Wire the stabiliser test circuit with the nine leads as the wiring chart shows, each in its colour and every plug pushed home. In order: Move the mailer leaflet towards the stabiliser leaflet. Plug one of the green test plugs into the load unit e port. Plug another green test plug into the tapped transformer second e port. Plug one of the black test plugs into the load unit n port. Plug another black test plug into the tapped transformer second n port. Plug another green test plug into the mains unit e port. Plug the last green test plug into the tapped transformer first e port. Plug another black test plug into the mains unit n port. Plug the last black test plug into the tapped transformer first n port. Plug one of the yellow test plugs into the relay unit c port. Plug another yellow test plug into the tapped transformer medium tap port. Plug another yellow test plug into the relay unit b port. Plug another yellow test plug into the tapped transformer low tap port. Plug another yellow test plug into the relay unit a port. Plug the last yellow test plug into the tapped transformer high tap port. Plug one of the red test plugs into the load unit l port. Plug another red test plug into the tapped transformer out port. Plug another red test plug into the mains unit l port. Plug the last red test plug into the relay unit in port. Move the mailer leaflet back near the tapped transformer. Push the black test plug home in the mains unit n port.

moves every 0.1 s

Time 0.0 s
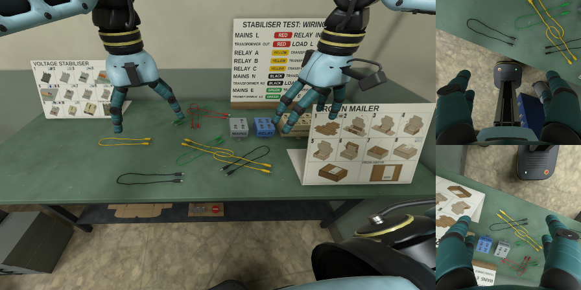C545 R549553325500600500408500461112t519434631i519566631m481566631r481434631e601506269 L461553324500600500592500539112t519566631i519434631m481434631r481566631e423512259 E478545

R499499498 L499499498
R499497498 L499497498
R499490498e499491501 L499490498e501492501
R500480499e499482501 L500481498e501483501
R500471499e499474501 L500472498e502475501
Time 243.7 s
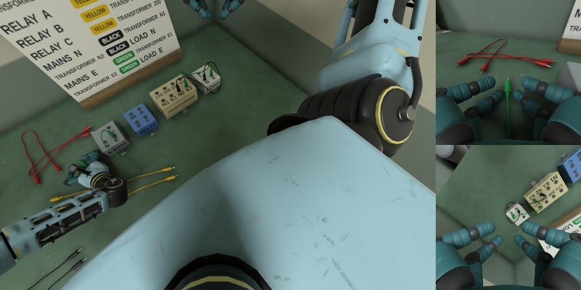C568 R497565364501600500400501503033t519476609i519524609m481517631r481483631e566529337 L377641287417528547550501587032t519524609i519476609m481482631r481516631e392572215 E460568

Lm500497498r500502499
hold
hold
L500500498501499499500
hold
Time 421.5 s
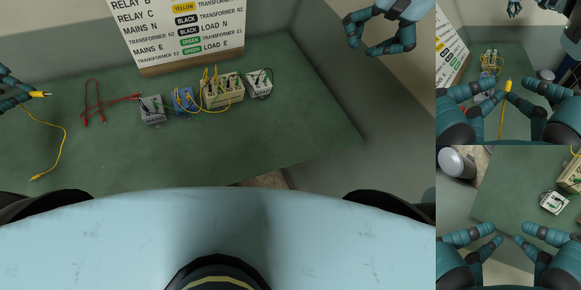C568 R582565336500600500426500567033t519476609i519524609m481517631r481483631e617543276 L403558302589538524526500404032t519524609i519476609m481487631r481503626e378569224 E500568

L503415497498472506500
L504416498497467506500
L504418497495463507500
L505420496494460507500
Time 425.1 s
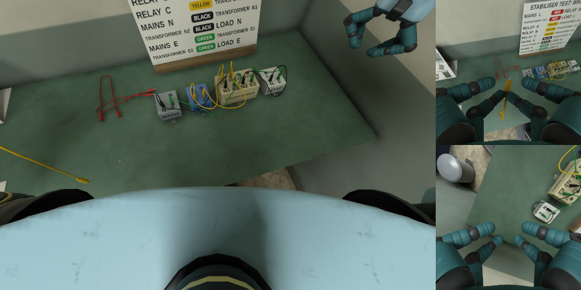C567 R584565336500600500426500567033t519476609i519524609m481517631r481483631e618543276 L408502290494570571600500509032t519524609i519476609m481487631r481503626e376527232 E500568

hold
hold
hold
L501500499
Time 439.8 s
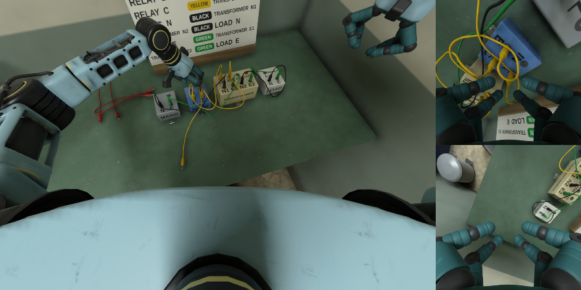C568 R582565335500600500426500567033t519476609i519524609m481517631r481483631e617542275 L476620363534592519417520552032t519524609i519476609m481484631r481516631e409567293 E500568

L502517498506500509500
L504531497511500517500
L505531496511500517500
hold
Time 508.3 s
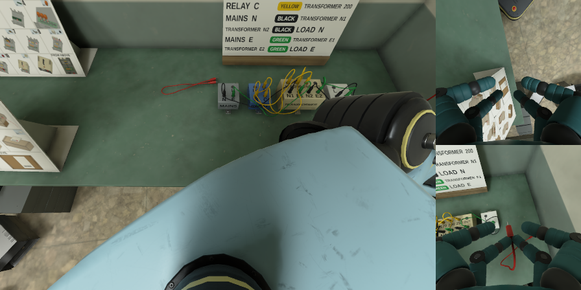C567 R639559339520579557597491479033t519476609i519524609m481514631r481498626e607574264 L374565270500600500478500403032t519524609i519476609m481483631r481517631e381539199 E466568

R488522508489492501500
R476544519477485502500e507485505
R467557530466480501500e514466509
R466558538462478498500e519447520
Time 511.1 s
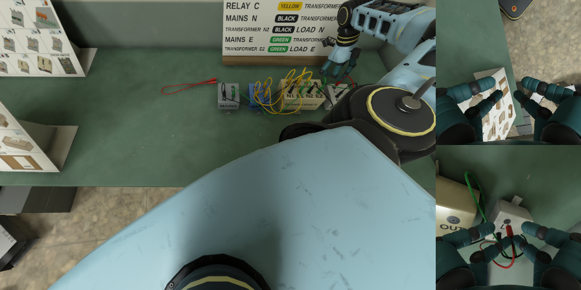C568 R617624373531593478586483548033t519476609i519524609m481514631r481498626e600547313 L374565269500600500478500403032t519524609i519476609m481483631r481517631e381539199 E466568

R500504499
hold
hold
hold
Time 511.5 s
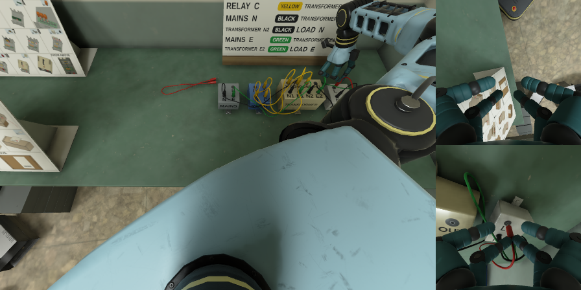C568 R617625373531592478586483548033t519476609i519524609m481514631r481498626e600547313 L374565269500600500478500403032t519524609i519476609m481483631r481517631e381539199 E466568

hold
R500504499
R500507499
R500510499
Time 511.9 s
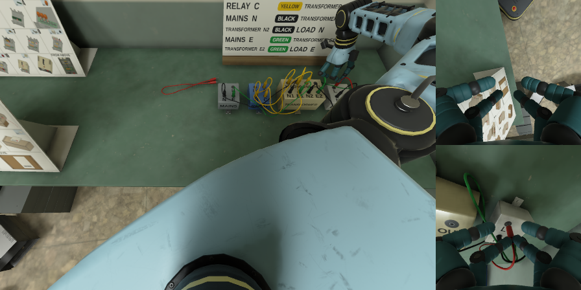C568 R617625374531592478586483548033t519476609i519524609m481514631r481498625e599548314 L374565269500600500478500403032t519524609i519476609m481483631r481517631e381539199 E466568

R500511499
R500510498
R501511498
R501511498
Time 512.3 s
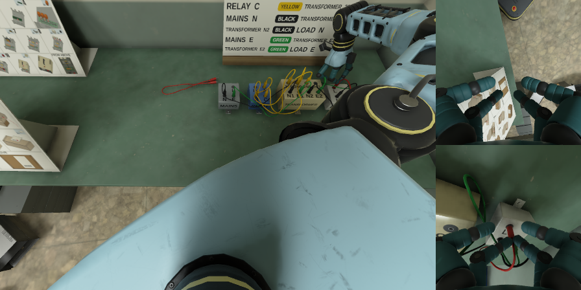C567 R617628374532592478586482548033t519476609i519524609m481515630r481499625e599548315 L374565270500600500478500403032t519524609i519476609m481483631r481517631e381539199 E466568

R502511498
R501509498
R502509498
R503509499
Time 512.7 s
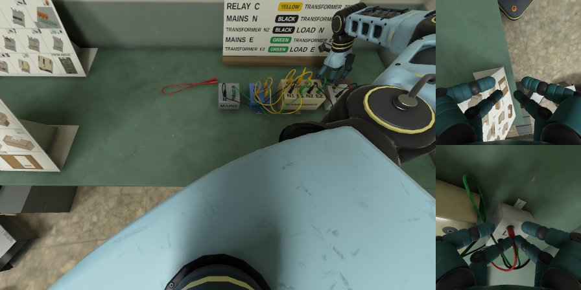C567 R617628374532592478586482548033t519476609i519524609m481517630r481500624e599548316 L374565270500600500478500403032t519524609i519476609m481483631r481517631e382539199 E466568

R504509500
hold
R503509501
hold
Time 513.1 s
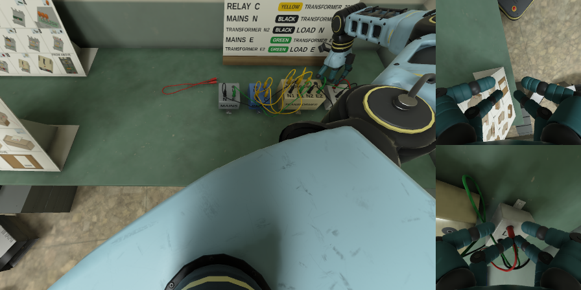C567 R617628374532592478586482548033t519476609i519524609m481517630r481500624e599548317 L374565270500600500478500403032t519524609i519476609m481483631r481517631e382539200 E466568

R502508501
R502504500
R502501500501500502500
R502500499
hold
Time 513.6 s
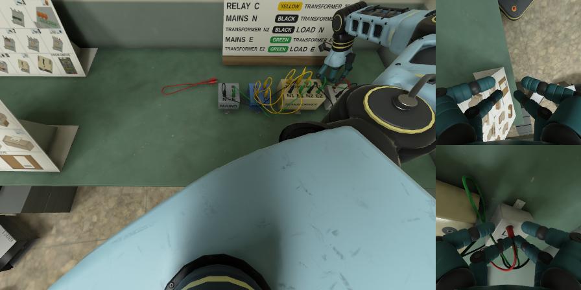C567 R617628374532592478586482548033t519476609i519524609m481516630r481499625e599548315 L374565270500600500478500403032t519524609i519476609m481483631r481517631e381539199 E466568

hold
Rr500513492
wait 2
Rm500503502r500486505
Rm500504503r500484506
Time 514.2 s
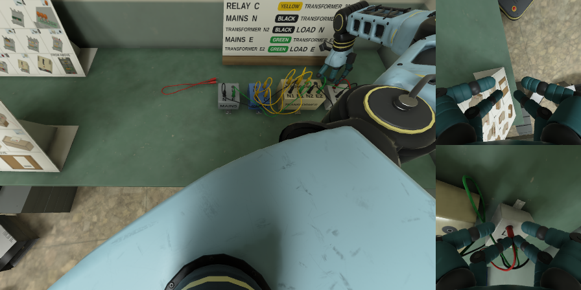C568 R617628374531592478586482548033t519476609i519524609m481515630r481499625e599548315 L374565269500600500478500403032t519524609i519476609m481483631r481517631e381539199 E466568

Rm500505503r500483507
Rm500504502r500484504
Rm500501500r500494500
Rm500498499r500499500
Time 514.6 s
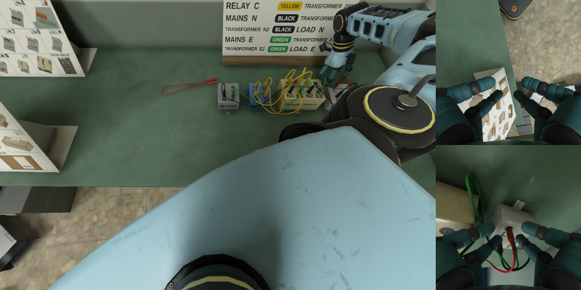C568 R617628373531593478586483548033t519476609i519524609m481520633r481481631e599548314 L374565269500600500478500403032t519524609i519476609m481483631r481517631e381539198 E466568

Rm500497498
R500499499r500502500
Rm500498499
Rm500496498r500501500
Rm500495498
Rm500494498
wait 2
Rm500495499 E495500
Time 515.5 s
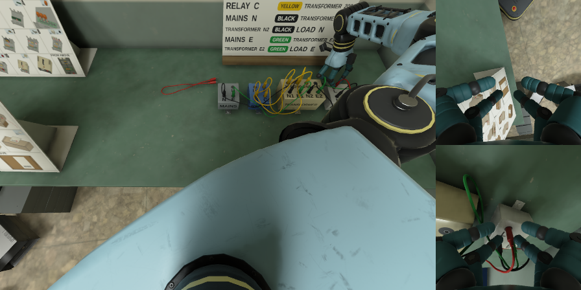C568 R617628373531593478586483548033t519476609i519524609m481516631r481483631e598548314 L374565269500600500478500403032t519524609i519476609m481483631r481517631e381539198 E466568

E484500
Rm500496500 E475500
E477500
Rm500497500
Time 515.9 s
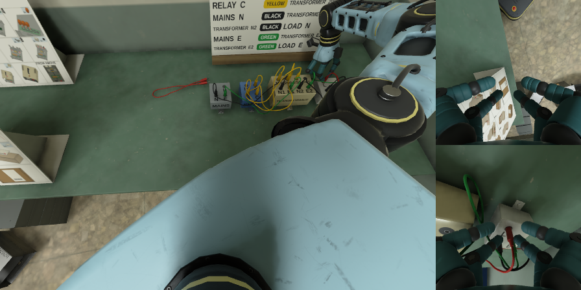C568 R607628381532593480582483554033t519476609i519524609m481516631r481483631e593548321 L372565261500600500484500401032t519524609i519476609m481483631r481517631e383539191 E462568

Rm500497499
hold
Rm500498498
Rm500498497
hold
R499498498
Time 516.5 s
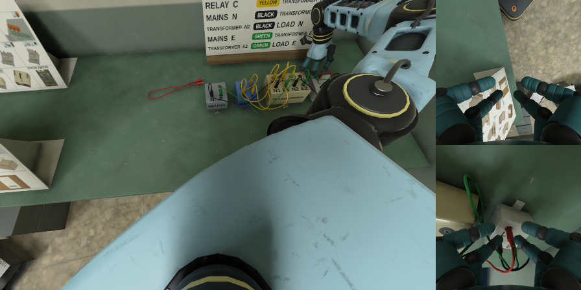C568 R602628384533593482581483557033t519476609i519524609m481517630r481483631e590548324 L371565256500600500488500401032t519524609i519476609m481483631r481517631e385539187 E460568

R499482497501497501500m500498499
R498461495502492502500m500498501
R497440489504483505500m500499502
R496427481506474507500m500501502e536499448
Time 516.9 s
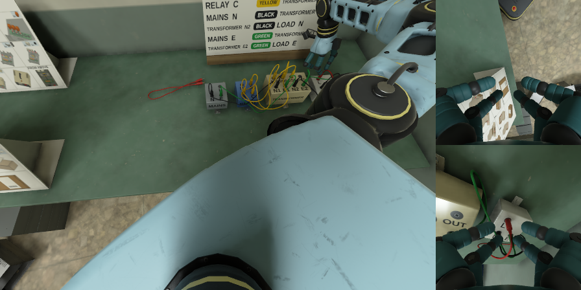C568 R601620383532594486576484562033t519476609i519524609m481515630r481483631e595546318 L371565256500600500488500401032t519524609i519476609m481483631r481517631e385539186 E460568

R495427470508465510500e539504434
R495436460508458513500e535509426
R495454451507453515500e528512422
R495470446505449517500e519516424
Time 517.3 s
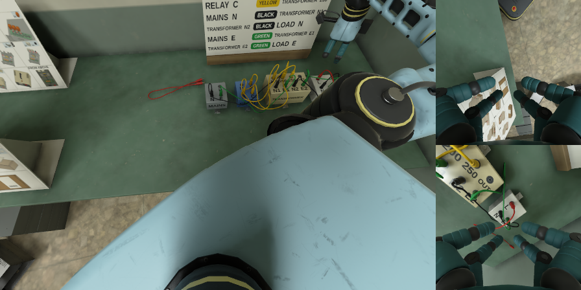C568 R599599374521598506547485587033t519476609i519524609m481516631r481483631e607548296 L371565257500600500488500401032t519524609i519476609m481483631r481517631e385539187 E460568

R497483446503448518500
R500491448500448519500
R505494453498448520500
R508496458495447520500e499512474
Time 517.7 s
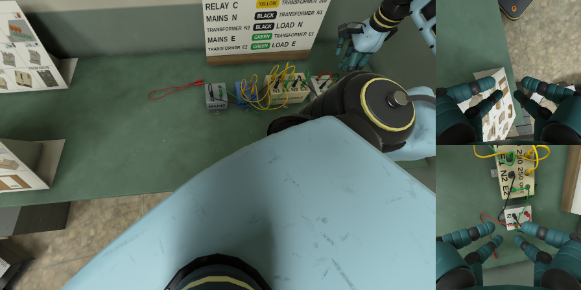C567 R599595358496599512495487599033t519476609i519524609m481516631r481483631e610553277 L371566257500600500488500401032t519524609i519476609m481483631r481517631e385539187 E460568

R512497463493447519500e500500488
R515497467491447518500e502481501
R518497472488448517500e503460514 Le500499501
R519496475486448515500e501449527
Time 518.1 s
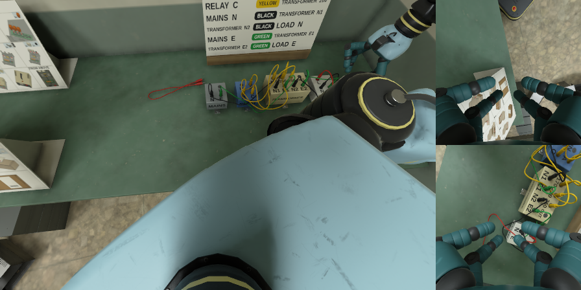C567 R602594347474596494444490582033t519476609i519524609m481516631r481483631e610550274 L371566257500600500488500401032t519524609i519476609m481483631r481517631e385539187 E460568

R521496479485449513500e497447537
R521496482484449510500e492450544
R521497484482449508500e486453548
R521498486481448505500e482460550
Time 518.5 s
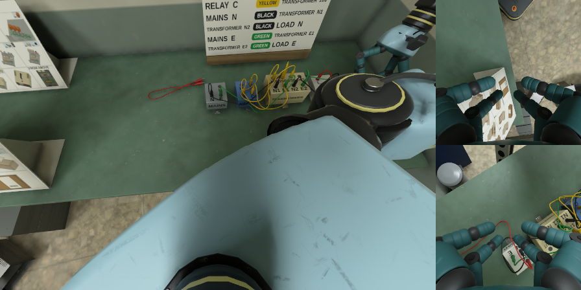C567 R609593340475589463409492541033t519476609i519524609m481516631r481483631e608533286 L371565257500600500488500401032t519524609i519476609m481483631r481517631e385539187 E460568

R521499488480448502500e478464548
R521499489480449500500e477469543
R521499490480449497500e479475534
R522499491481449494500
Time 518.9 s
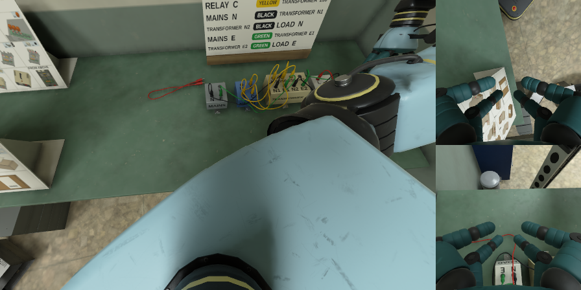C568 R616592337498580440400493495033t519476609i519524609m481516631r481483631e602522300 L371565257500600500488500401032t519524609i519476609m481483631r481517631e385538187 E460568

R522499493482448492500
R523498494484448489500
R524498496485448487500
R525498498487449485500
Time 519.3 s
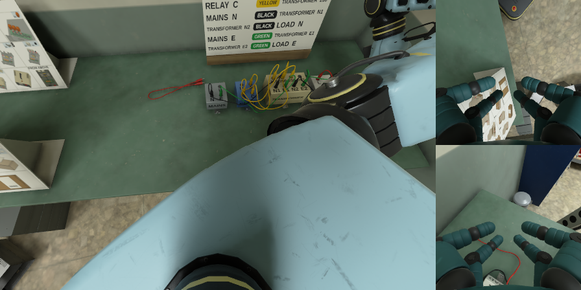C568 R625592334545564438421496438033t519476609i519524609m481516631r481483631e599518302 L371565257500600500488500401032t519524609i519476609m481483631r481517631e385538187 E460568

R524499500490455486500
R522499501494463487500
R520500502496469489500
R519500503497473491500
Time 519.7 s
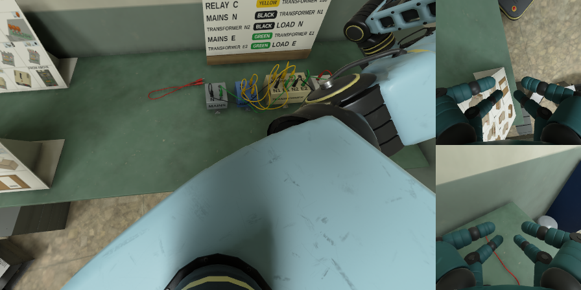C568 R633592335577549460455498411033t519476609i519524609m481516631r481483631e597513301 L371565257500600500488500401032t519524609i519476609m481483631r481517631e385538187 E460568

R522502505498475491500
R525504508499476491500
R528505510499476491500
R529507511499476492500
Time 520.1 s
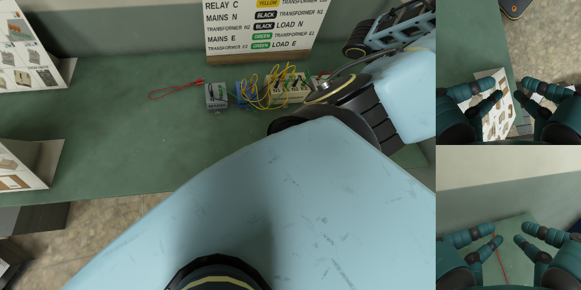C568 R641592338590540481480499402033t519476609i519524609m481516631r481483631e595510301 L371565257500600500488500401032t519524609i519476609m481483631r481517631e385539187 E460568

R531524513500476492500
R533545513500476492500e506531522
R529566511501479493500
R522578509501484495500
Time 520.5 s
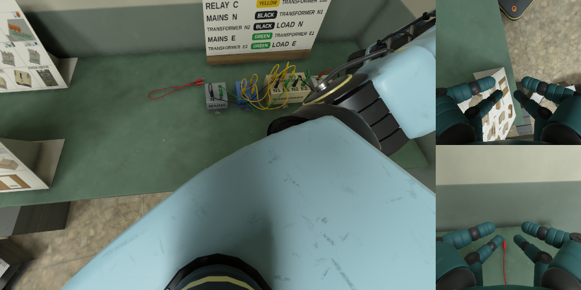C567 R651603343595532504504499400033t519476609i519524609m481516631r481483631e596517308 L371565257500600500488500401032t519524609i519476609m481483631r481517631e385539187 E460568

R513576505501489497500
R506567502
R501546499
R499526498
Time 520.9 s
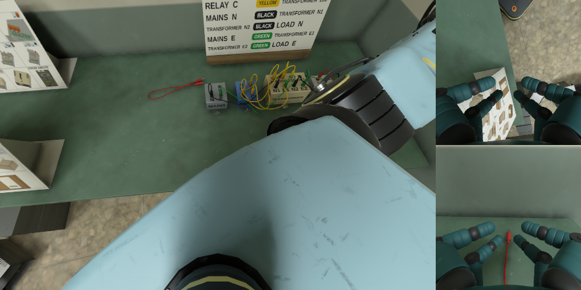C568 R655623345595529512513499401033t519476609i519524609m481516631r481483631e596536316 L371565257500600500488500401032t519524609i519476609m481483631r481517631e385538187 E460568

hold
hold
hold
hold
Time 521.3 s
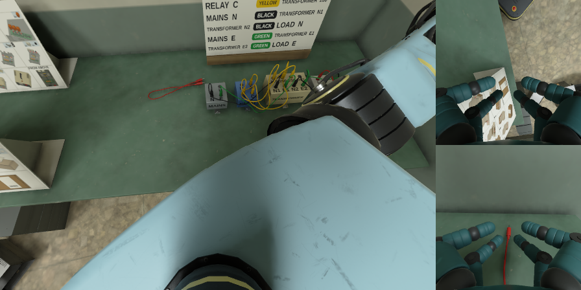C568 R655628345595529513514500401033t519476609i519524609m481516631r481483631e596538317 L371565257500600500488500401032t519524609i519476609m481483631r481517631e385539187 E460568

R512510502501502500500
R523520504501505500500
R529528504500506500500
R526529504500506500500
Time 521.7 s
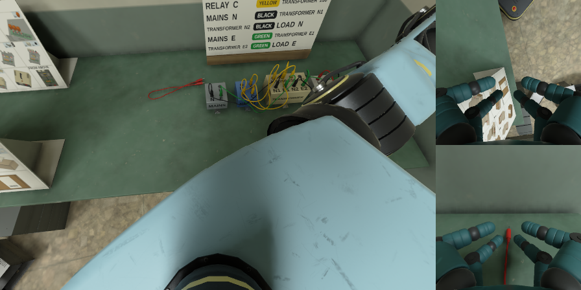C568 R660632346595528509510500400033t519476609i519524609m481516631r481483631e595545319 L371565257500600500488500401032t519524609i519476609m481483631r481517631e385539187 E460568

R517526503
R509520501
R503513499
hold
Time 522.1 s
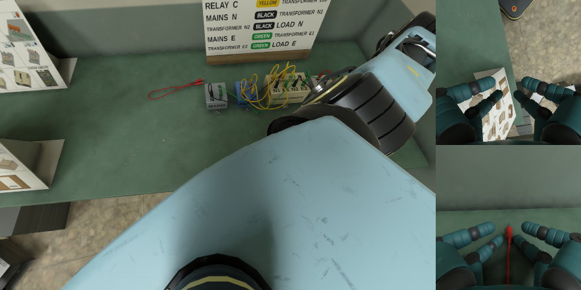C568 R664640346596529506506500400033t519476609i519524609m481516631r481483631e593554320 L371565257500600500488500401032t519524609i519476609m481483631r481517631e385538187 E460568

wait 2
Rm500501500r500500501
Rm500501499
Rm500493500r500508501
Rm500483493r500517493
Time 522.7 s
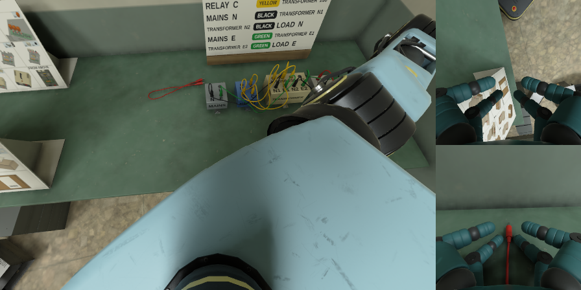C568 R665640347596528506507500400033t519476609i519524609m481516631r481484632e593554320 L371565257500600500488500401032t519524609i519476609m481483631r481517631e385539187 E460568

hold
Rm500487494
Rr499509495
Rm500491496r499509496
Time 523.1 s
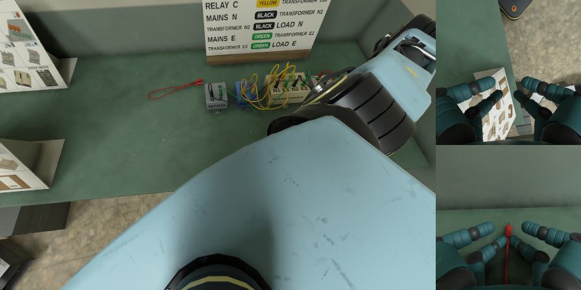C568 R664640346596529506507500400033t519476609i519524609m481508629r481490629e593554320 L371565257500600500488500401032t519524609i519476609m481483631r481517631e385539187 E460568

Rr499509496
Rr499509496
Rr499509496
Rr499509496
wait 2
R500488500500501504500
R501473500500503509500
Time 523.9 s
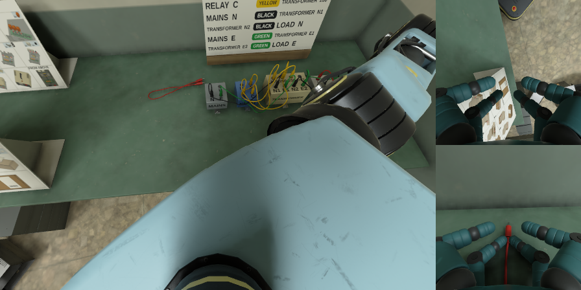C568 R664640346595529506506500400033t519476609i519524609m481508629r481490629e593553320 L371565257500600500488500401032t519524609i519476609m481483631r481517631e385539187 E460568

R501451501500505515500
R500435500500507522500e513417472
R495424502501509529500
R489423505502510535500
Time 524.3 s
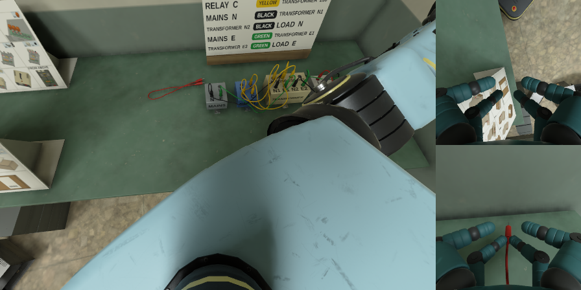C568 R664626347590544501501500400033t519476609i519524609m481508629r481490629e597531314 L371565257500600500488500401032t519524609i519476609m481483631r481517631e385538187 E460568

R476436511504511540500
R463453517506511543500
R451473523508511545500
R443488526510511546500
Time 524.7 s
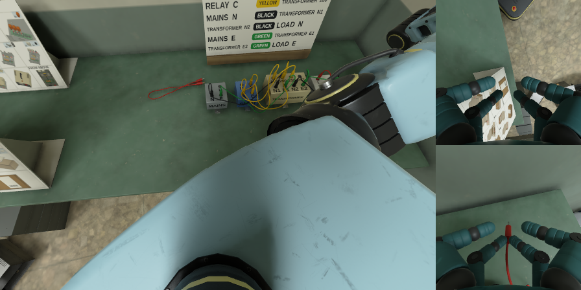C567 R654608351559580493486501401033t519476609i519524609m481508629r481490629e598515301 L371565257500600500488500401032t519524609i519476609m481483631r481517631e385539187 E460568

R438498527511511546500e520522472
R435502526512511546500e526541470
R432504526513511545500e524547473
R429505526514510543500e518543481
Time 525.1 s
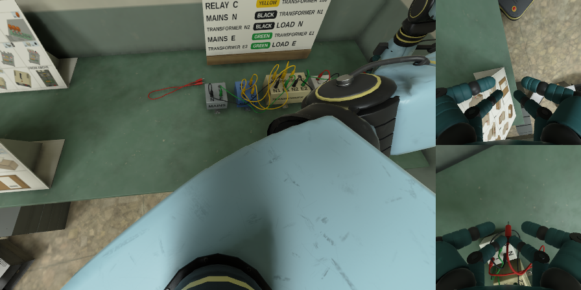C568 R633608359515599499473503404033t519476609i519524609m481508629r481490629e605524292 L371565257500600500488500401032t519524609i519476609m481483631r481517631e385539187 E460568

R426505527514509538500
R423504529513508533500
R421503529510507526500
R422503529508505519500
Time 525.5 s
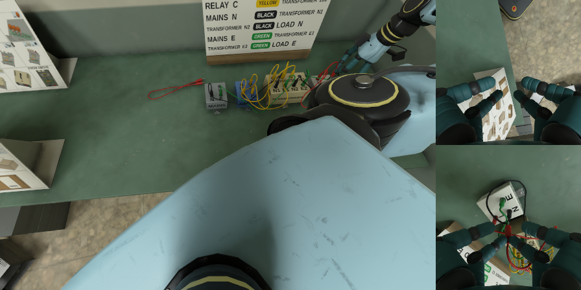C568 R609610369479597513463504407033t519476609i519524609m481508629r481490629e608533290 L371565257500600500488500401032t519524609i519476609m481483631r481517631e385538187 E460568

R431508525505503513500
R445512519504502509500
R465511512
R482506505
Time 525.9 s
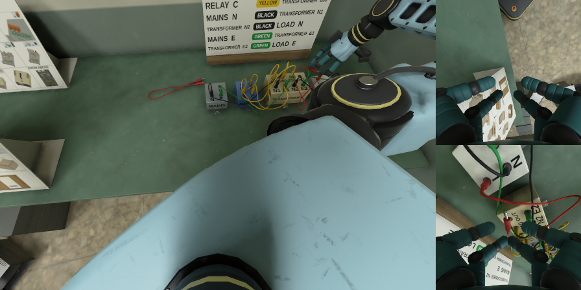C568 R590613376468593518460504408033t519476609i519524609m481505628r481493628e607535294 L371565257500600500488500401032t519524609i519476609m481483631r481517631e385538187 E460568

hold
R498500499
hold
hold
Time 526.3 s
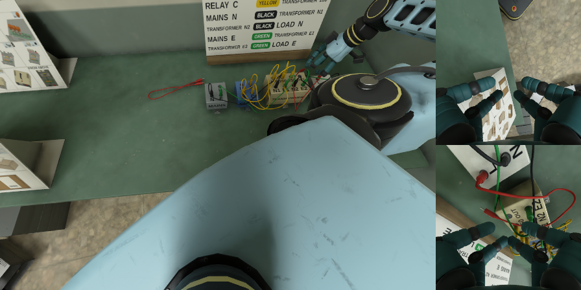C568 R588614376467593518460504409033t519476609i519524609m481505628r481493628e607536294 L371565257500600500488500401032t519524609i519476609m481483631r481517631e385538187 E460568

hold
hold
hold
hold
